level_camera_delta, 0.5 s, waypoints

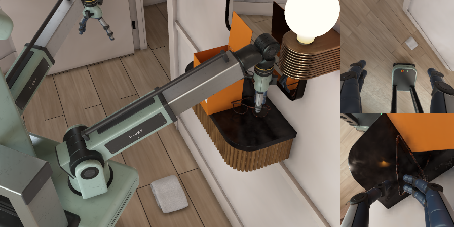R 266 1013 1046, 1 100 0, 26 -1 97, 26, tips 0 -22 146, 12 21 146, -12 21 146. L -360 1046 1551, 0 100 0, 92 0 -40, 126, tips 0 75 145, 12 -74 147, -12 -74 147. Camera 2146, -3 71 71, 100 4 0

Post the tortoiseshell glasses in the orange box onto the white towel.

R501520499500500500501t500500500i500500500m500500500 L500500500
